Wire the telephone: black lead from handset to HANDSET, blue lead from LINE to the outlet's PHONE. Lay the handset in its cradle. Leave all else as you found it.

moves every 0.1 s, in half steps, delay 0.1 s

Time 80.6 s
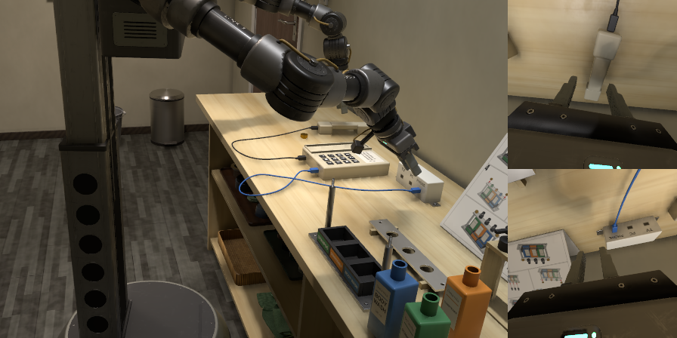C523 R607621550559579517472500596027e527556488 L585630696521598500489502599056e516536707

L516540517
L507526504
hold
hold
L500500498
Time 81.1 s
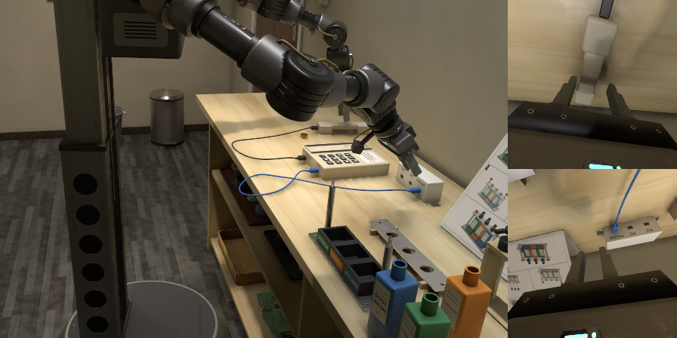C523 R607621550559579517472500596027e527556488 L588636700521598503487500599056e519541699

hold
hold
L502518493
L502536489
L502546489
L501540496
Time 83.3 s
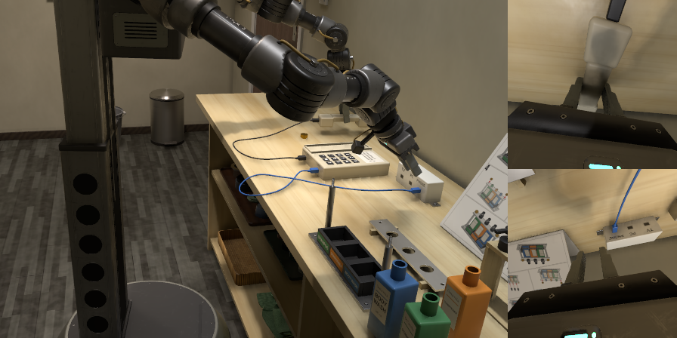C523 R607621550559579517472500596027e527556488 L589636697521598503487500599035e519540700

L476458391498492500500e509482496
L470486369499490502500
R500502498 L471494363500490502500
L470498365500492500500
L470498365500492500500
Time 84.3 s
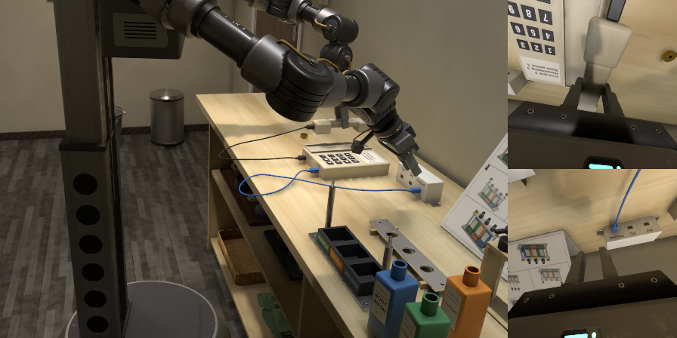C523 R607621549559579517472500596027e526556488 L577625640521598506473500596035e527539682

L492530469
L496524491
hold
hold
hold
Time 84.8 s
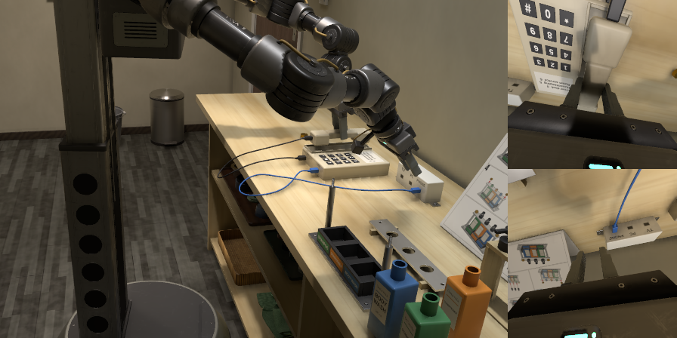C523 R607621550559579517472500596027e526556488 L575630632520598506471500596035e527543674

L500498498
hold
hold
hold
L498508500
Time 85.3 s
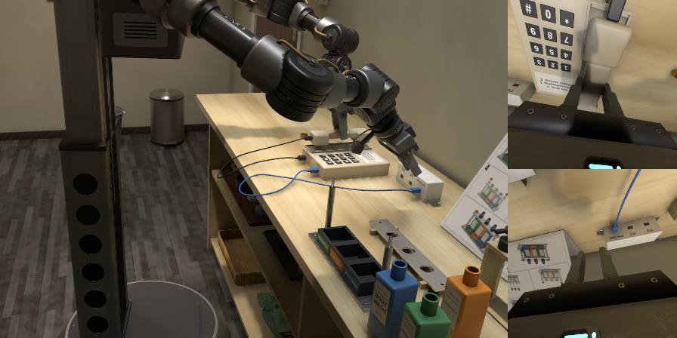C523 R607621549559579517472500596027e526556488 L575630632520598506471500596035e528543674

L498518499
L498520499
L500516500
L500514502
L500514500
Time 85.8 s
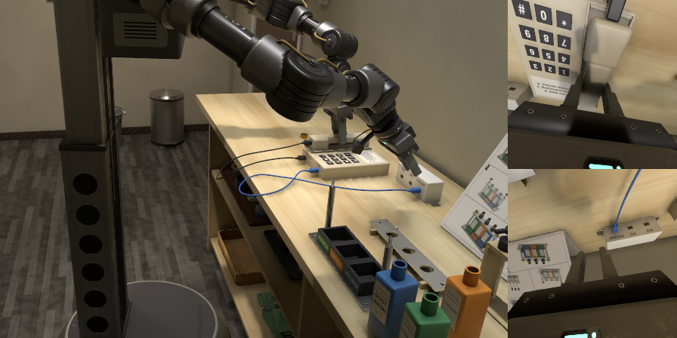C523 R607621549559579517472500596027e526556488 L575634632520598506471500596035e527545673

hold
L498506500500500500500
hold
hold
hold
L498504500500500500521
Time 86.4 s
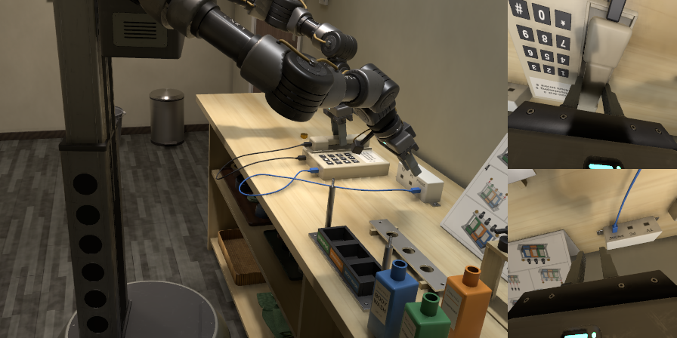C523 R606621549559579517472500596027e526556488 L575635632520598506471500596035e527546673

L498502500
hold
hold
hold
L498494500
L498474500
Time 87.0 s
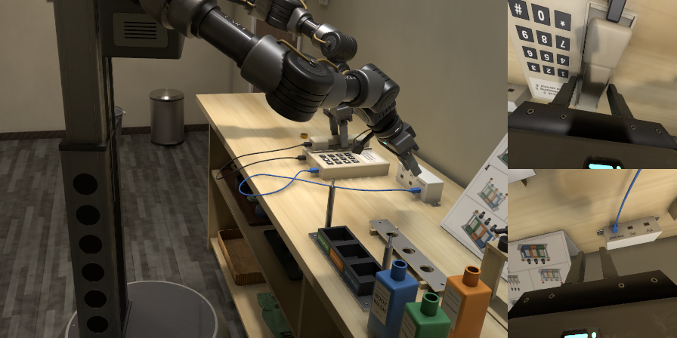C523 R607621549559579517472500596027e526556488 L574635632520598506471500596056e527546673

L497450505
L495434524501500496500e504460540
L492432551501500494500e496458567
L492440584502500489500e482464595
L491448607501500487500e469470610
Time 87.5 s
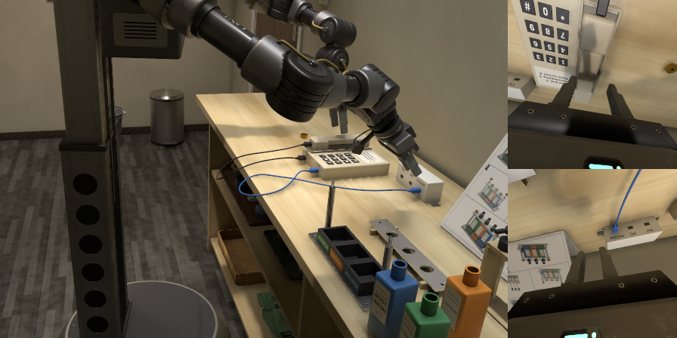C523 R607621549559579517472500596027e526556488 L573624636523597506471500596056e527539681

L494456611501500485500e461472610
L494462596499500488500
L495470573502500491500
L496478550501500494500
L498490525
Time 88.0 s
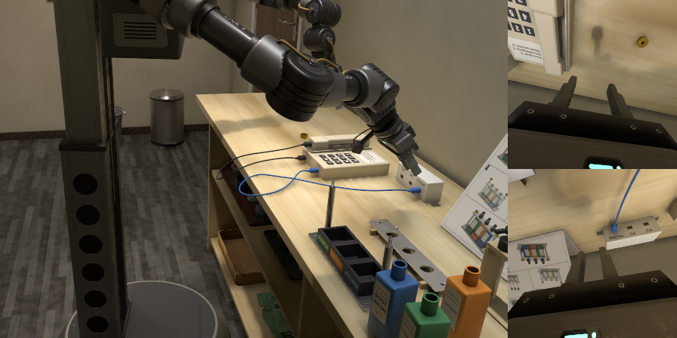C523 R607621550559579517472501596027e527556487 L572613660533594507472503596056e518533705

hold
hold
hold
hold
hold
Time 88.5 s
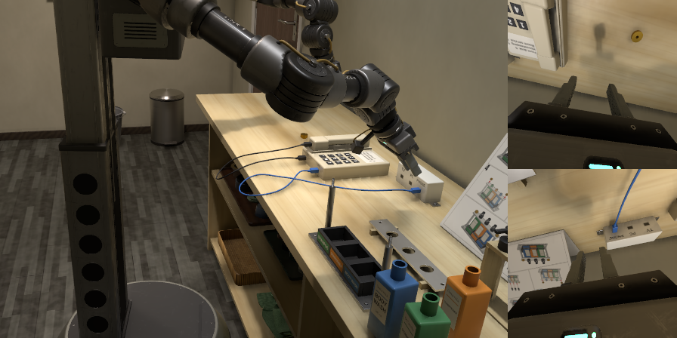C523 R607621549559579517472500596027e526556487 L571612663534594507472503596056e516532708

hold
hold
hold
hold
hold
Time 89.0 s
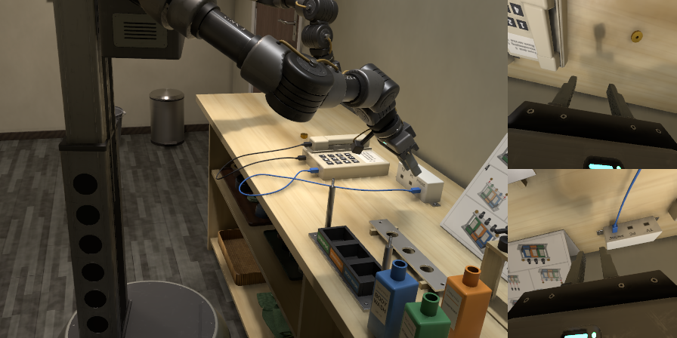C523 R607621549559579517472500596027e526556487 L571612663534594507472503596056e516532708

done
